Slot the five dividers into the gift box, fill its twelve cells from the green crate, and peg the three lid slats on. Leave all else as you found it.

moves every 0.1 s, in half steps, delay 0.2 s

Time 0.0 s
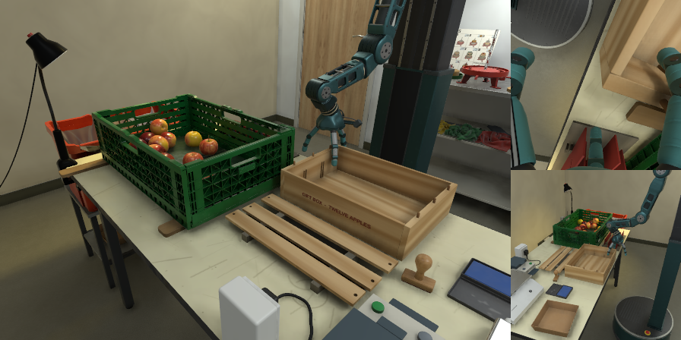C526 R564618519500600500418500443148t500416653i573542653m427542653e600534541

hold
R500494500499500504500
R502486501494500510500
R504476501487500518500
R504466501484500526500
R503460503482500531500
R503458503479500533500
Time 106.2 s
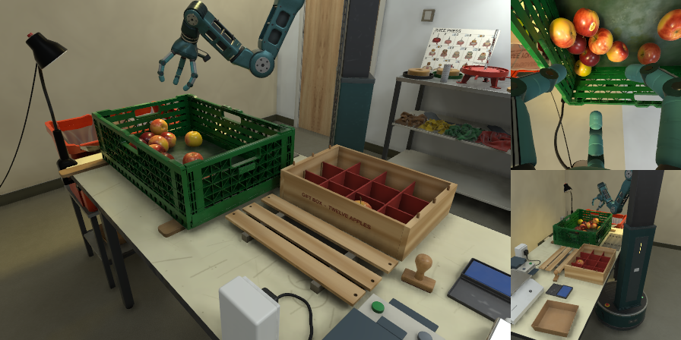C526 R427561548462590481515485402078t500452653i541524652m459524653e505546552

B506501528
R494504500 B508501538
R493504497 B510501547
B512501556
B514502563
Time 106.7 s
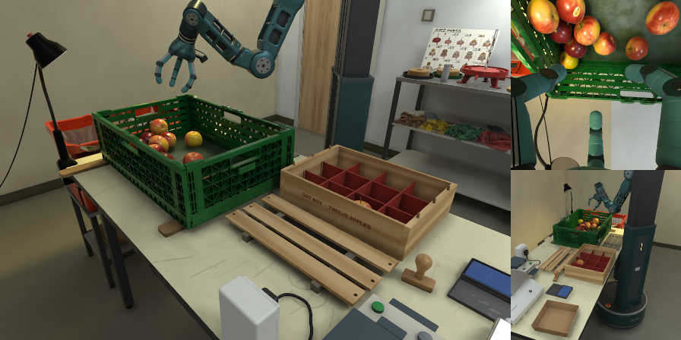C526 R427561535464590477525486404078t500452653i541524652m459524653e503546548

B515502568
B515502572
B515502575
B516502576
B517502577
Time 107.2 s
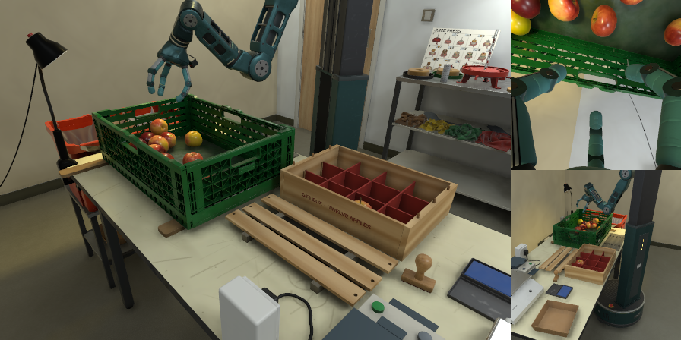C526 R429561502471590468549486414078t500452653i541524652m459524653e499546535

B516502575
R501500498 B516502573
B515502569
B513502564
B512502557
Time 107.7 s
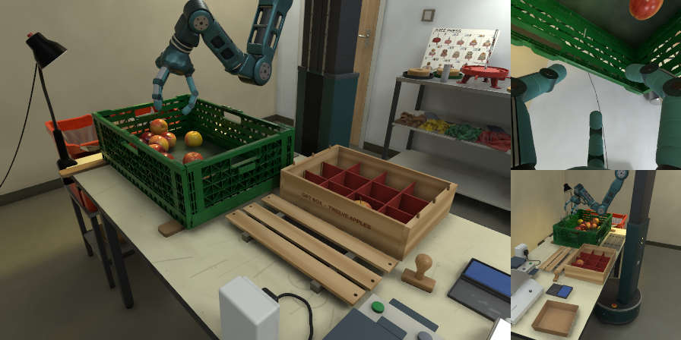C526 R441561466481590461572486432078t500452653i541524652m459524653e499546518

B511502550
B509501541
R499500502 B506501532
B504501523
B502501514
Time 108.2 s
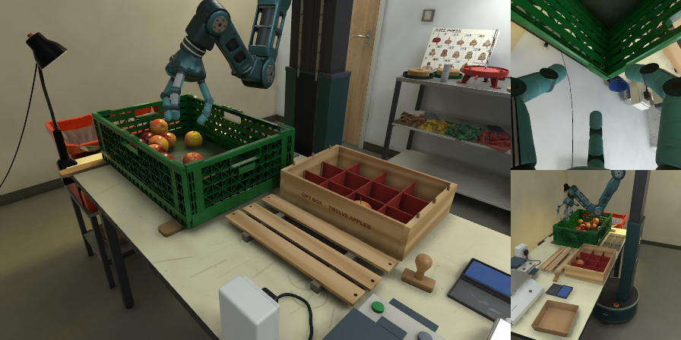C526 R455561445489590459584486447078t500452653i541524652m459524653e501546507

R499498504
hold
hold
hold
R502508507504496500500t500502500i499499500m501499500 B500500500
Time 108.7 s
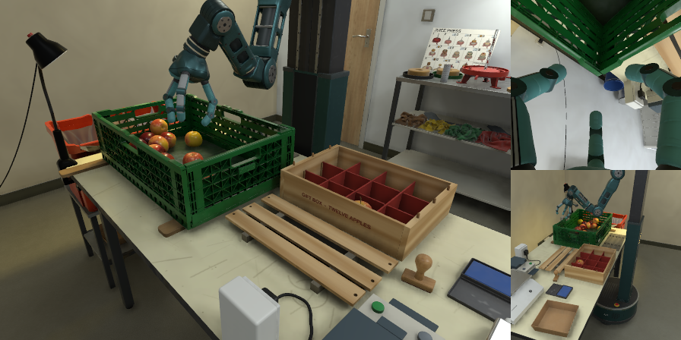C526 R457561443490590458585486450078t500452653i541524652m459524653e502546505

R503516514509492499500t500504499i495497499m505497499
R505528526515486501500t500501500i499499500m501500500
R506538534521480502500
R507544539525476501500
R508546540525474501500
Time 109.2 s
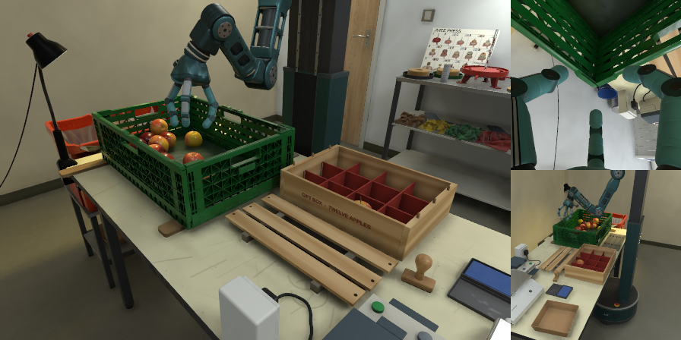C526 R458565447494594465589490456073t500454652i539522652m461522652e503547507

R510546540525474501500
R510546542526474499500
R508544540526474499500
R507548537523474500500
R505564526517480500500
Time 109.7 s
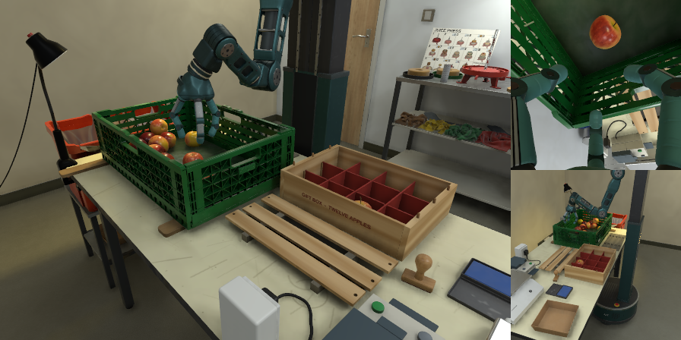C526 R461578459499599489598498478075t500454653i540523652m460523653e506549513

R503576514509490499500
R502566505504496500500
R501544503
R500522500
hold
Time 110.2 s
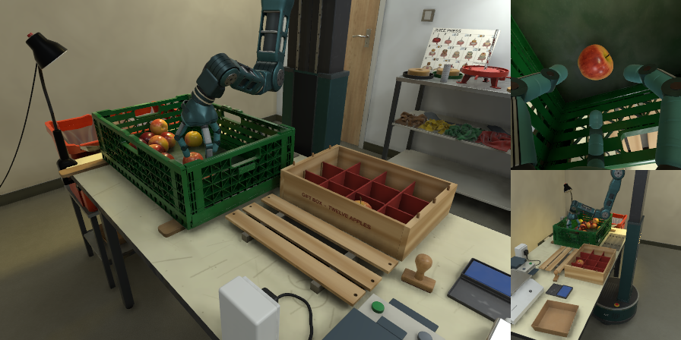C526 R462595465501600501600499491075t500454653i540523652m460523653e510551519

hold
hold
R501518498
R501540498
R501560498
R499572497
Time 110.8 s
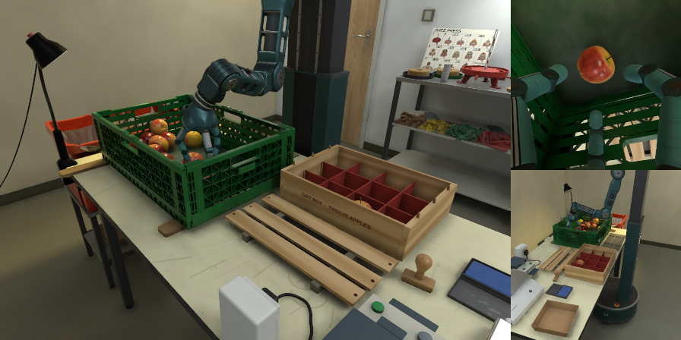C526 R462599464500600500600500491075t500454653i540523652m460523653e510551520

R500564500
R500546500
R500524500
hold
hold
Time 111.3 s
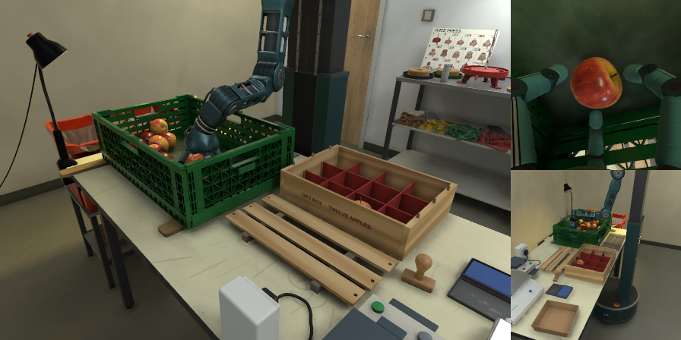C526 R462614464501600501600499491075t500454653i540523652m460523653e510551520

Rt500503500i498499500m503498500
Rt500505500i496498500m505497500
Rt500505500
Rt500505500i496498500m505497500
Rt500505500i496498500m505497500
Rt500505500i496498500m505497500
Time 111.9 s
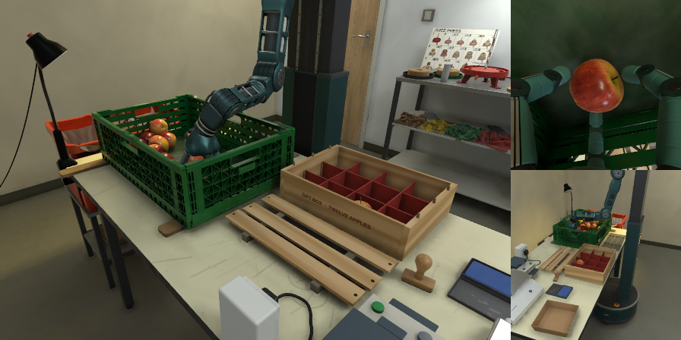C526 R462616464500600500600500491067t500458653i537521652m464521653e510551520

Rt500501500i496498500m501500500
Ri496498500
Rt500505498i497498499m505497498
Rt500512497i490494497m514492496
Rt500517495i483490494m520488493
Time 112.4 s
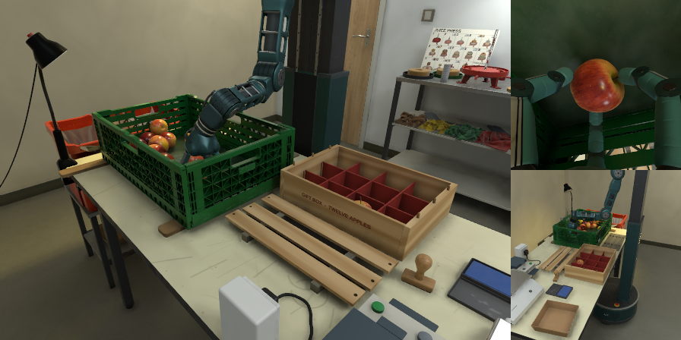C526 R462616464500600500600500491060t500461653i533519652m467519653e510551520

Rt500518495i481489493m521488492
hold
Rm520488492
Rm520488492
Rm520488492
hold
R500498500
R500482500
R500462500
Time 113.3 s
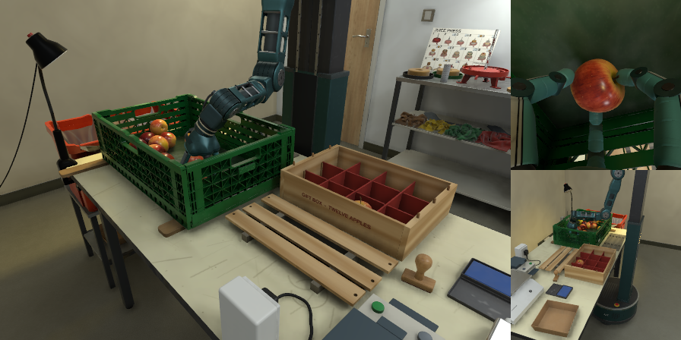C526 R462616464500600500600500491056t500463652i531518652m469518652e510551520

R500442500
R501424496498500499500
R502404488497498497500
R506390479496496494500
R514384469494492493500
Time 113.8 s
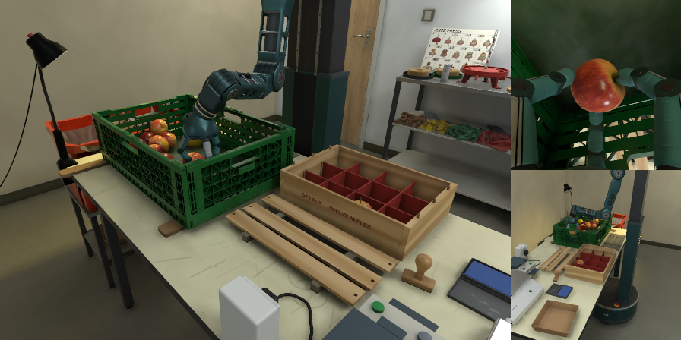C526 R462601463501600499600499491056t500463652i531518652m469518652e510551520

R524382460492486493500m519487492
R540390447493478495500m519487492
R557406434492470499500m519487492
R574440424492462503500m519487492
R588472416492458503500m519487492
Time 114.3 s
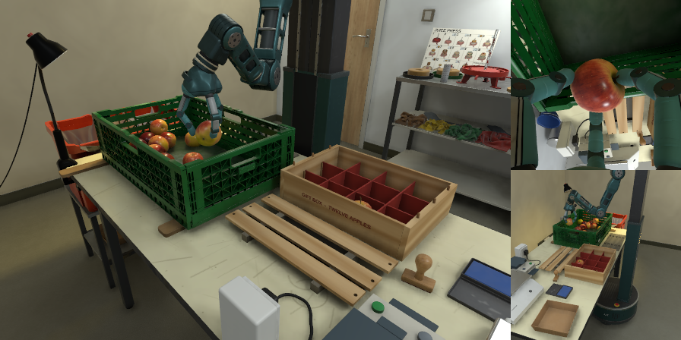C526 R469570452505600493600495505056t500463652i531518652m469518652e506548509

R598502418494458504500m519487492
R602522423496458505500m519487492
R604532429494456504500m519487492
R607536434492456503500m519487492
R611536440493456502500m519487492
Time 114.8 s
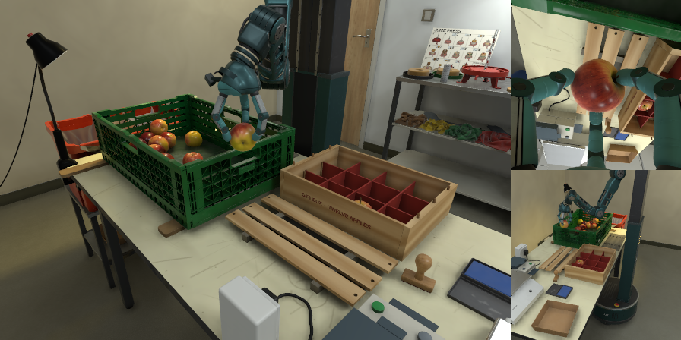C526 R495568430504599490590501544056t500463652i531518652m469518652e513545500

R614534447493456502500m519487492
R620530456493458502500m519487493
R623524464493458502500m519487493
R627518471492458499500m519487492
R628512478492458499500m519487492
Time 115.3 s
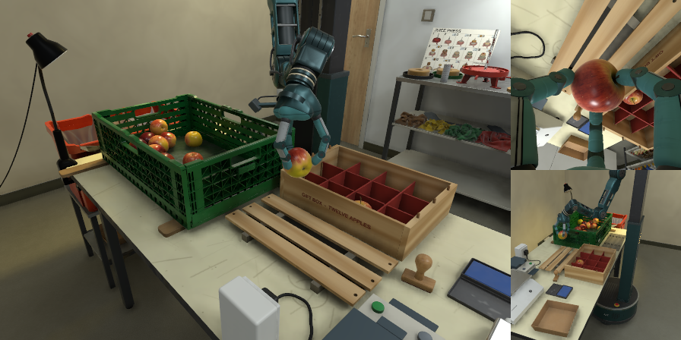C526 R523576416506599487568505573056t500463652i531518652m469518652e524544497

R631504488494458500500m519487492
R630498496494458500500m519486493
R630500503494458500500m519486493
R626504507494460500500i482489493m519486493
R605526512496466500500i482489493m519486492
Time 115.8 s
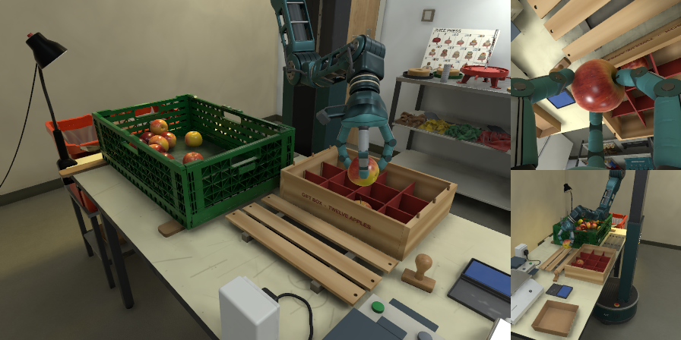C526 R562579411511598485529511595056t500463652i531518652m469518652e535541495

R577546512496474499500i482489493m519486492
R539550509498484499500i482489493m519486492
R512540502i482489493m519486492
R500524500i482489493m519486492
Ri482489493m519486492
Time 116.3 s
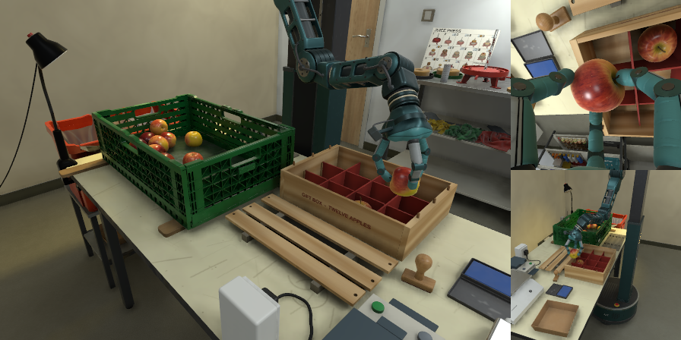C526 R584588413513598485505514599056t500463652i531518652m469518652e543539495

Ri482489493m518486492
Ri482489493m518486492
R497502501i482489493m518486492
R497514501i482489493m518486492
R498532499i482489493m518486492
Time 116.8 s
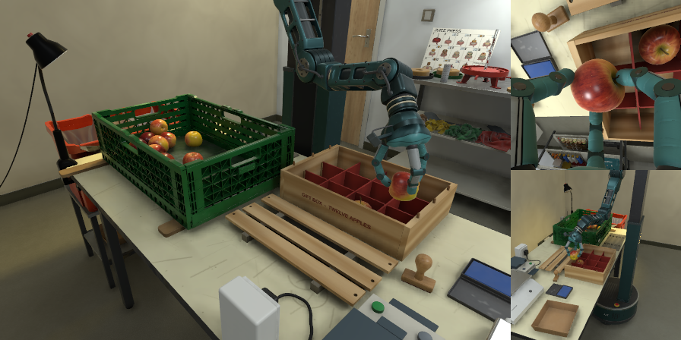C526 R584590413514598485505515599056t500463652i531518652m469518652e543540496

R500554500i482489493m518486492
R499568502i482489493m518486492
R499568502i482489493m518486492
R499560502i482489493m518486492
R500546500i482489493m518486492
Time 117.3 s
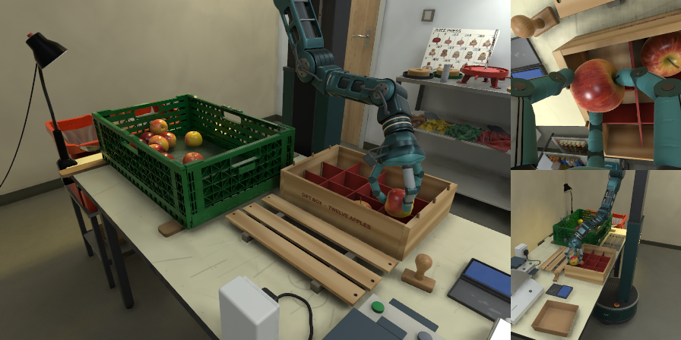C526 R583603413514598485505514599056t500463652i531518652m469518652e543539496

R500530500t500513496i487491495m514489495
R500514500t500504499i495497499m505496499
Rt500499500i501500500m499500500
Rt500499500
Rt500499500i501501500m499501500
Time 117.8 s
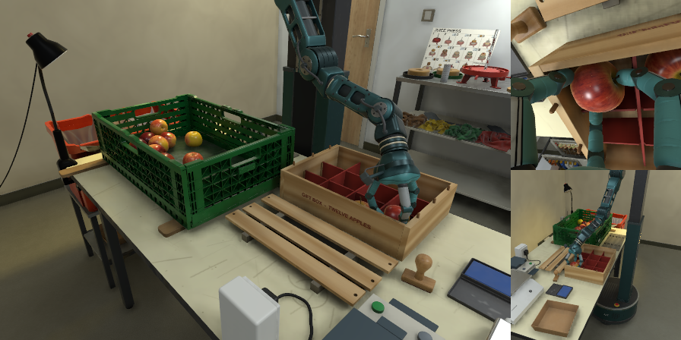C526 R583612413514598485505514599057t500462652i532518652m468518653e544538493

Rt500498500i502501500m498501500
Rm497502500
Ri502501500
Ri502501500
Ri502501500
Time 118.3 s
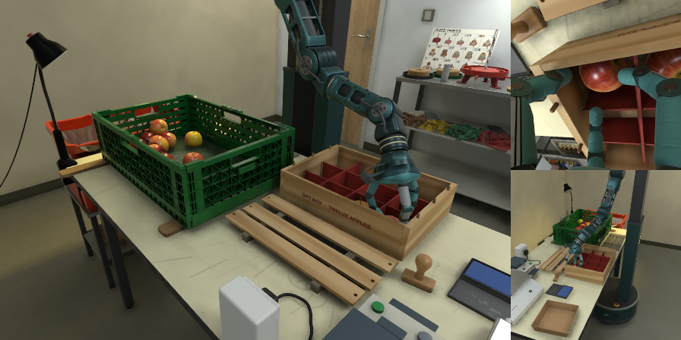C526 R583612413514598485505515599062t500460652i533519652m466520653e544538493

Ri502501500
hold
Ri502501501
R497498501t500497500i504503501m498501500
R497484501t500496500i506503501m497502500
R496466500t500498500m498501500
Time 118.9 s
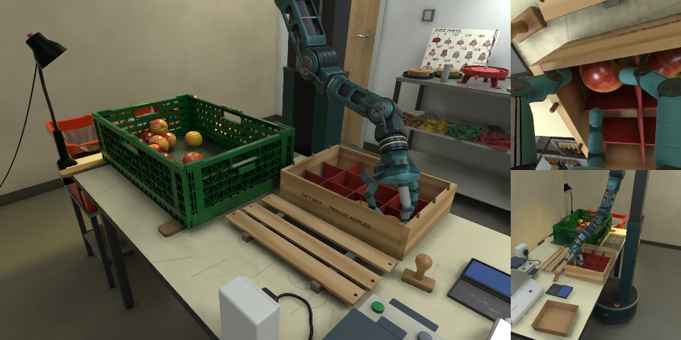C526 R583612413514598485505515599064t500459652i535520652m465520653e544538493

R479442498500504500500t500496500i504502500m496502500
R456428496501510503500t500497500i501501500
R420444495502516505500
R387466493504522506500
R373478496506526507500
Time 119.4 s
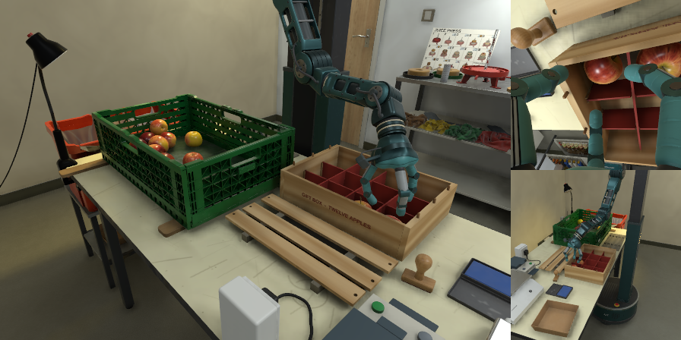C526 R578601413513598484509515599075t500454652i541523653m461523653e540541497

R371480500506528507500
R372478504506526507500
R372476509506526507500
R375474514508526507500
R375468519508526507500
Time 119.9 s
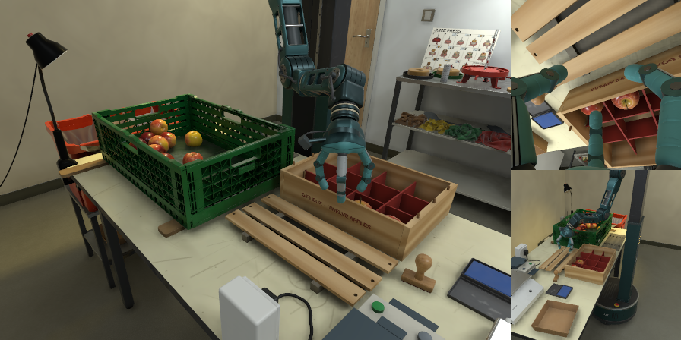C526 R545593413504599487531511594076t500454652i541523653m460523653e529545500

R378460522509526505500
R382456528509524504500
R386450534510524502500
R390448541510526502500
R394452554508526501500
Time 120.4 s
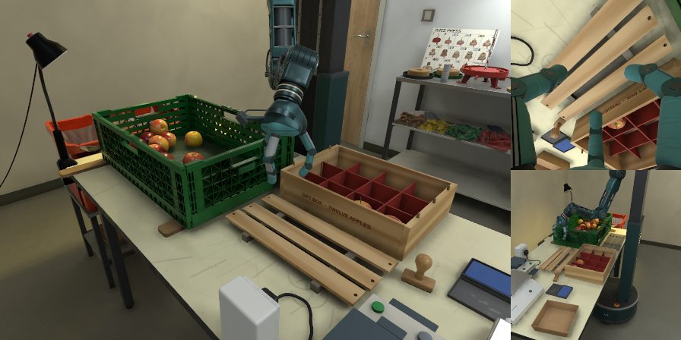C526 R511583419498600494552506585076t500454652i541523653m460523653e520546501

R398458564506526500500
R403470579504526501500
R410482590499526502500
R419494600499526504500
R426506604502528507500
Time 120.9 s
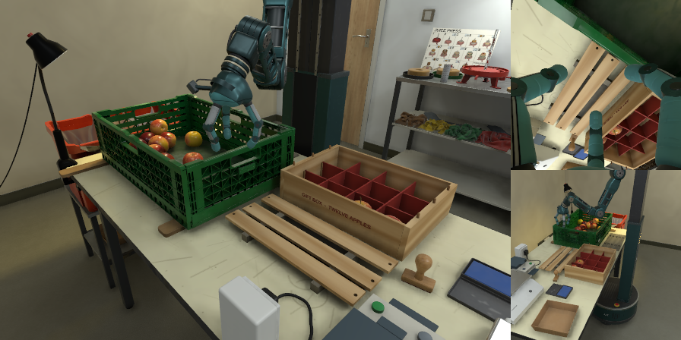C526 R485572433498600500570502572076t500454652i541523653m460523653e510547504

R435516608503528508500
R440522612507528509500
R446530612510526508500
R451536612510526508500
R453544611510528508500
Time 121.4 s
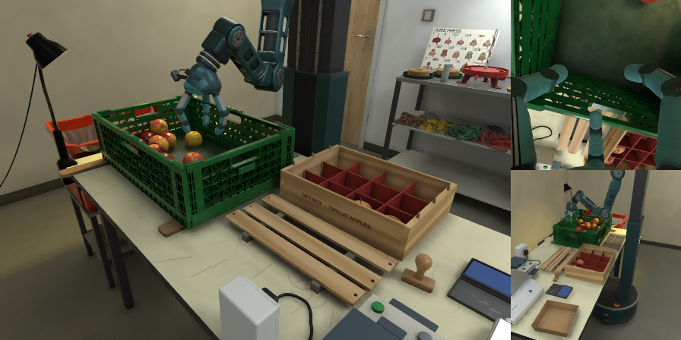C526 R463573465493600502587505549076t500454652i541523653m460523653e510552521

R457550606510526506500
R468566584509520504500
R479576554508512501500
R487566527
R492548510
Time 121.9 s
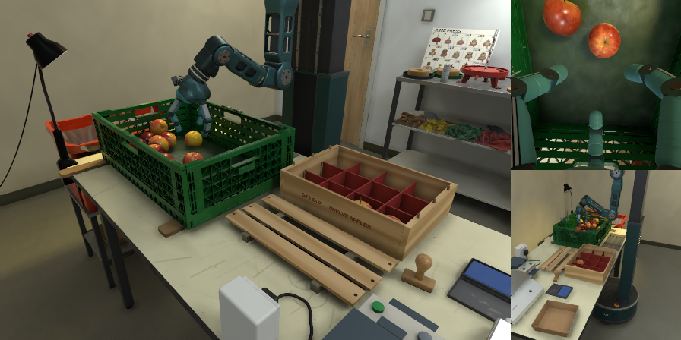C526 R451586494490599512596506528077t500454652i541523653m460523653e518553535

R497524503499500502500
hold
R500500500
hold
R500502500
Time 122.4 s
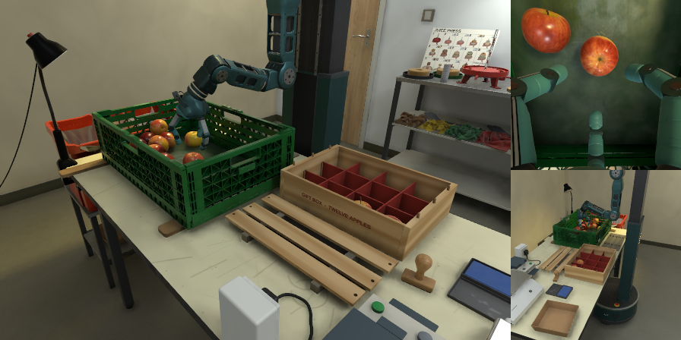C526 R449597498491599514597506526077t500454652i541523653m460523653e521553537

R499510504500504500500
R494520510499510502500
R489534517499518504500
R487548523499522504500
R490556522499518504500
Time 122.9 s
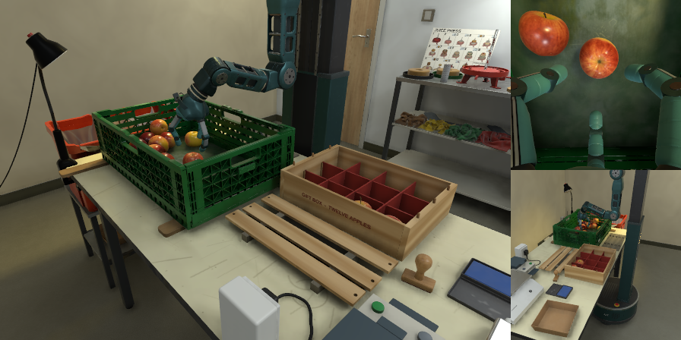C526 R449599499490598514597506522077t500454652i541523653m460523653e521553537

R492558516499510502500
R494548510
R494534504499502502500
R497516501
R500504500
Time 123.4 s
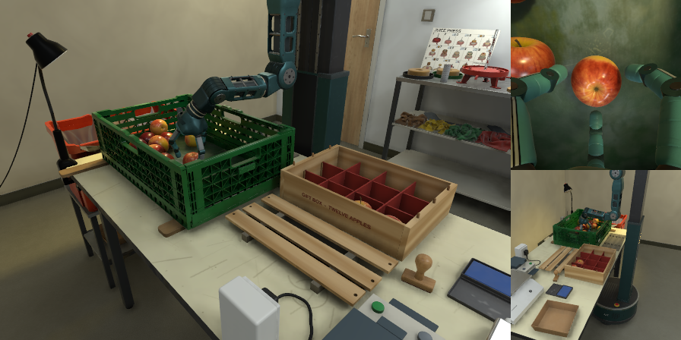C526 R446614504491598515599508509077t500454652i541523653m460523653e521553537

hold
Rt500503500i497498500m503499500
Rt500505500i495497500m504497500
Rt500505500
Rt500505500i495497500m505497500
Rt500505500i495497500m501500500
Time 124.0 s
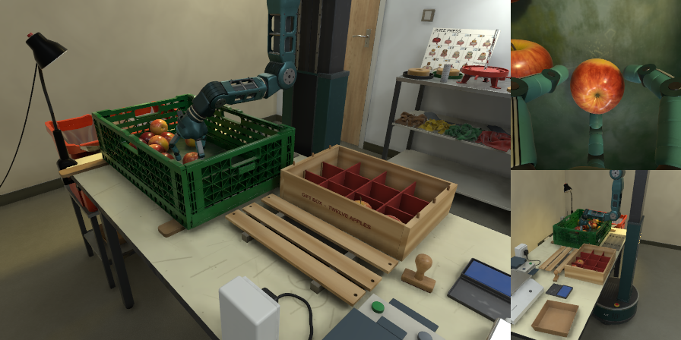C526 R446616504490598514599509509072t500456652i538522653m462522653e521553537

Rt500505500i499500500
Rt500501500i497499499m502499499
Rt500506498i490494497m511494497
Rt500512496i482490494m518490495
Rt500516495i478488492m522488493
hold
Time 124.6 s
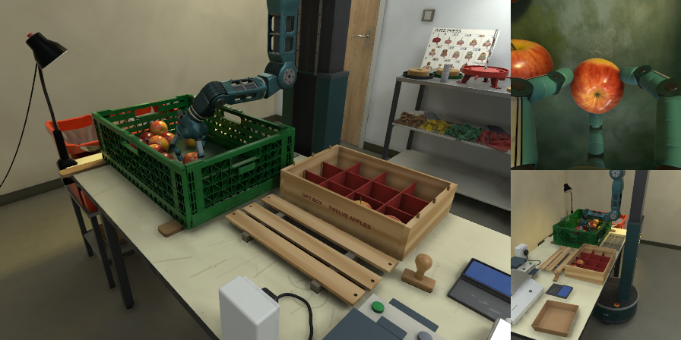C526 R446616504490598514599509509063t500462652i535520653m464521652e521553537

hold
R500482500
R503462499
R505444491500498500500
R511428483499496497500
R524422460500492496500
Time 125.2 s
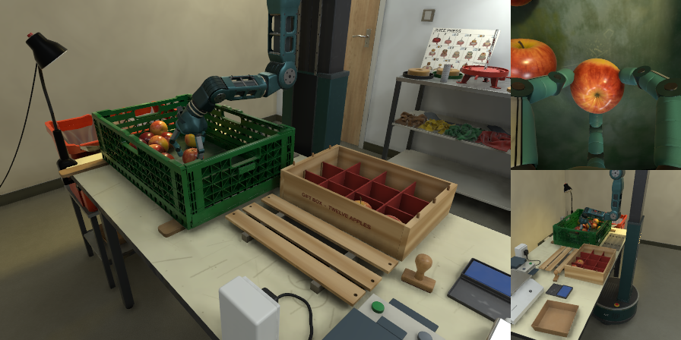C526 R446610504490598514599509509061t500463652i534520652m465520652e521553538

R537422437500488496500
R549422422498486495500
R557420417497484492500
R564422417495482492500
R568424417493482491500
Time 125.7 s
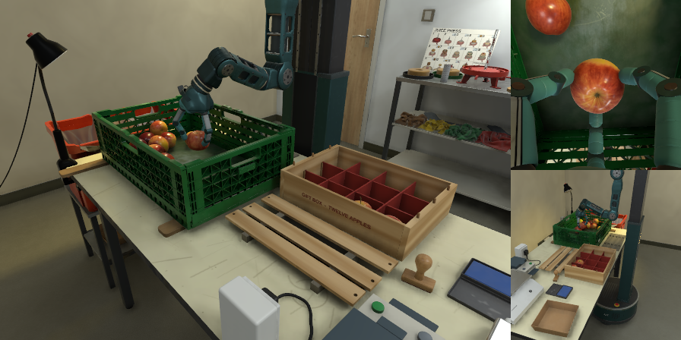C526 R455589489492599512598506519061t500463652i534520652m465520652e518553535

R574428419493480491500
R579432421492480493500
R587440424492480493500
R595450425491478490500
R604468431494476489500
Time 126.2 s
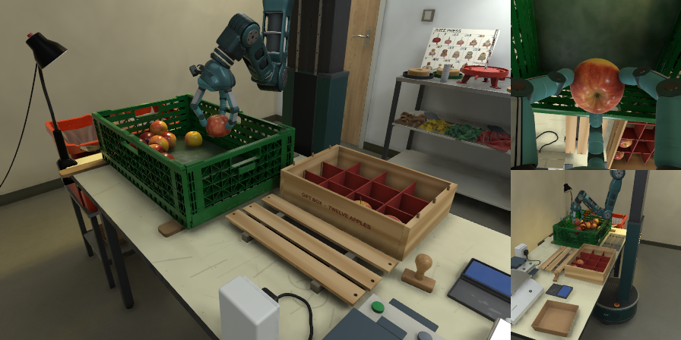C526 R473571469496600505594502534061t500463652i534520652m465520652e513552522

R609486435496476488500
R613506439498478489500
R617520446498478489500i479489493
R619526451497478490500
R621530458497480490500
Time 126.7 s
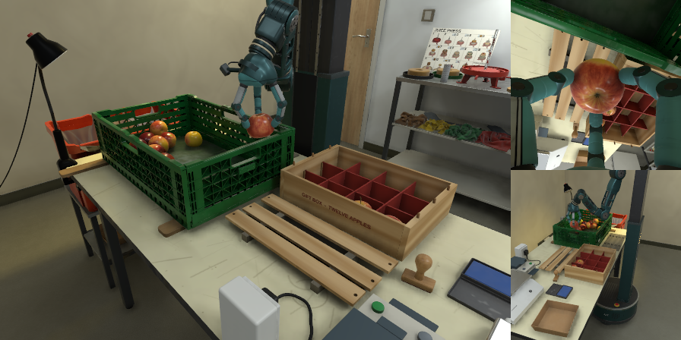C526 R502565450504600500584497553061t500463652i534520652m465520652e517549509

R622530466497480490500i479489493
R625528471497480490500i479489493
R625528475497480490500i479489493
R627526482495482490500i479490494
R629520487495482490500i479490494
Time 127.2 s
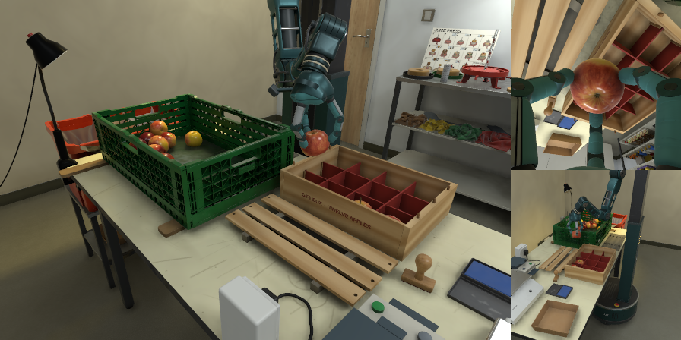C526 R535572439512599500572491569061t500463652i534520652m465520652e526548506

R631516494495482490500i479490493
R630510501495484490500i479490493
R630506507495484490500i479490493
R631504511495484490500i479490493
R630502518495484490500i479490493
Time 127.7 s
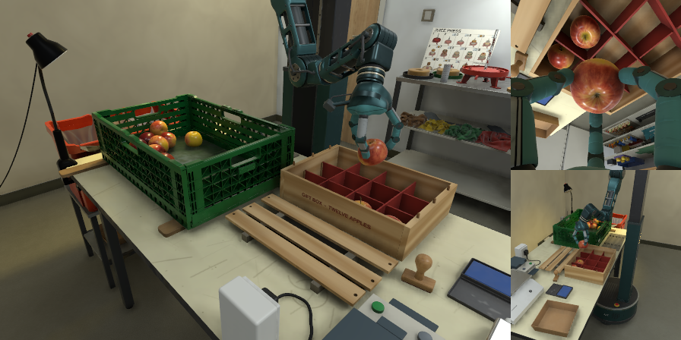C526 R574578437520598500557488582061t500463652i534520652m465520652e538544503

R628502523495486490500i479490493
R625508526494486489500i479490493
R604526525495488492500i479490493
R576544520496492494500i479490493m521489494
R543548512498496495500i479490493m521489494
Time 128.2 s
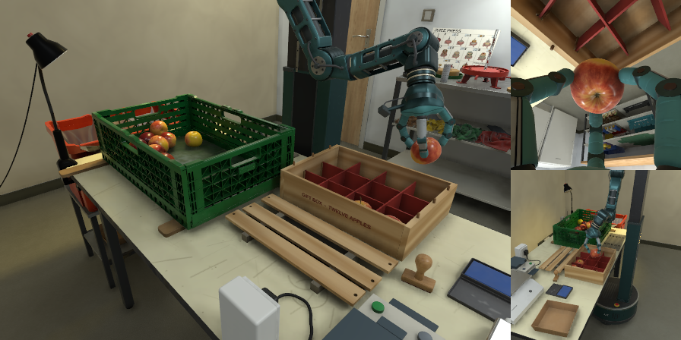C526 R609580442529596499543488589061t500463652i534520652m465520652e552539502

R515540506i479490493m521489494
R500522500i479490493m521489493
Ri479490493m521489493
Ri479490493m521489493
Ri479490493m521489493
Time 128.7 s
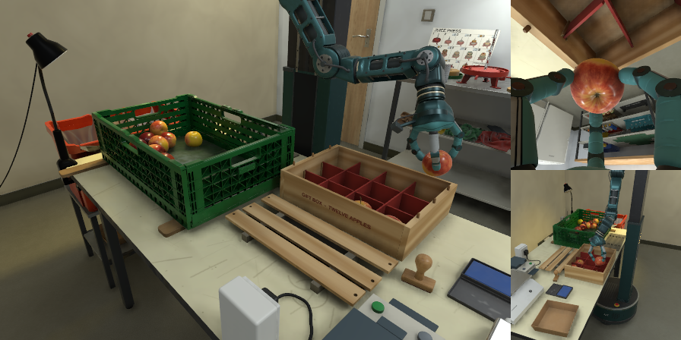C526 R617589444531595499541488591061t500462652i534520652m465520652e556538504

R500502500i479490493m521489493
R500514500i479490493m521489493
R500530500i479490493m521489493
R499552502i479490493m521489493
R499566502i479490493m521489493
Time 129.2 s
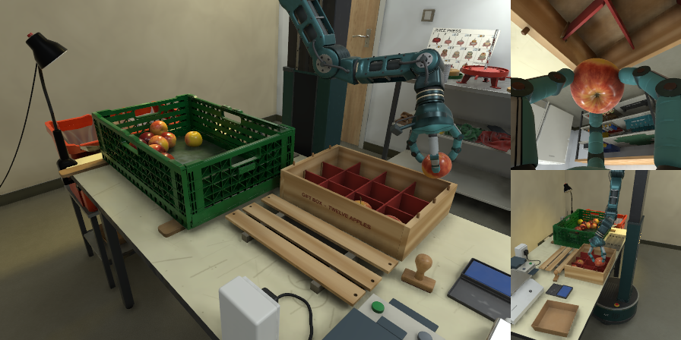C526 R617592444531595498541488591061t500462652i534520652m465520652e556538504

R499566502i479490493m521489493
R500558500i479490493m521489493
R500544500i479490493m521489493
R498530499t500511497i484493495m516492495
R498514499t500504499i494497499m506497499
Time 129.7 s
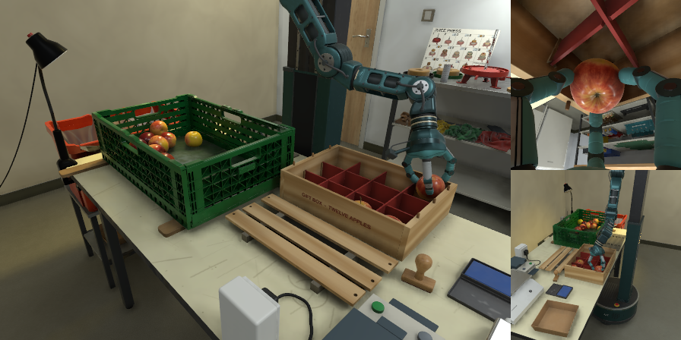C526 R617609444531595499541488591061t500462652i534520652m465520652e557537503

Rt500499500i501500500m499500500
Rt500499500
Rt500498500i501501500m499501500
Rt500497500i503502500m498501500
Rt500496500
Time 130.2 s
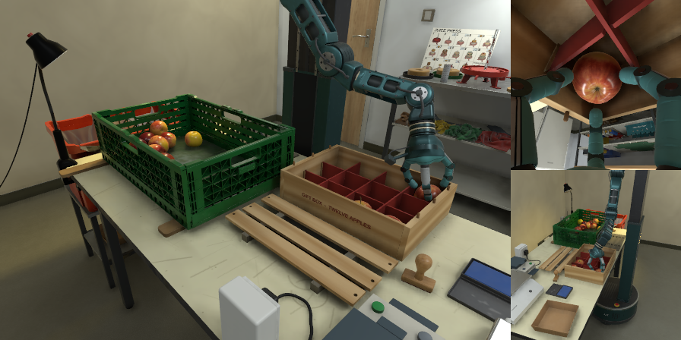C526 R617611444531595498541488591064t500461652i535520653m464521652e558536502

Ri502501500
hold
R499500502500498500500i501501500
hold
Ri502501500
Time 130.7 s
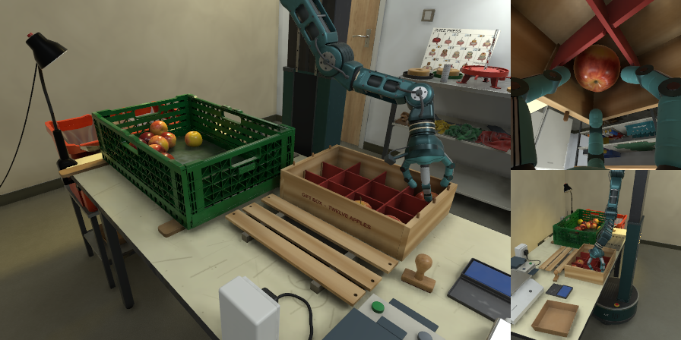C526 R617611444531595498541488591069t500457652i537521653m463521652e558536502

hold
R500498500t500499500i503502500m497502500
R500484500
R498466499t500498500i505503500m496502500
R483444494501502503500t500498500i502501500m496502500
R462430481502506507500m499501500
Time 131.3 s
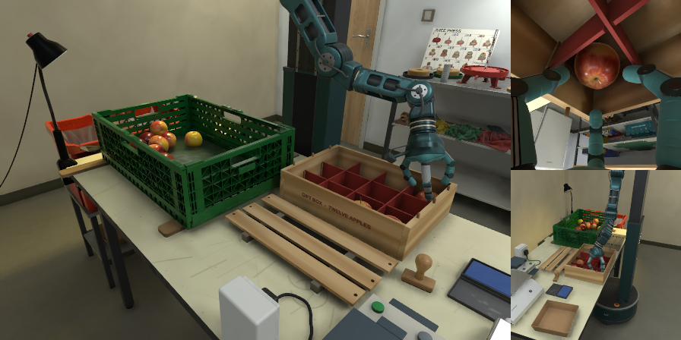C526 R617609444531595499540488591072t500456652i539523652m461522652e557537503

R429444466502510511500
R398468454503514514500i499500500
R383484453506516513500
R378490460508516512500m501500500
R375492469509518510500
